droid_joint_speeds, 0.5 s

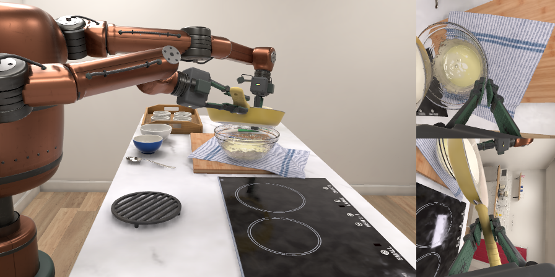R joints 83 -6 -61 67 -145 31 -70, 501 494 264, 39 87 -29, -14 37 92, 22. L joints 72 65 127 49 85 95 100, 325 849 112, 8 -23 -97, -32 92 -24, 8. Torso joints 496. Camera 1104 -350 450, -62 73 -27, 75 66 4

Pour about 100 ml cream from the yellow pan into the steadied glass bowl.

[-0.14, 0.00, 0.02, 0.01, -0.11, -0.11, 0.05, 1.00, 0.00, 0.00, 0.00, 0.00, 0.00, 0.00, 0.00, 1.00, 0.000]
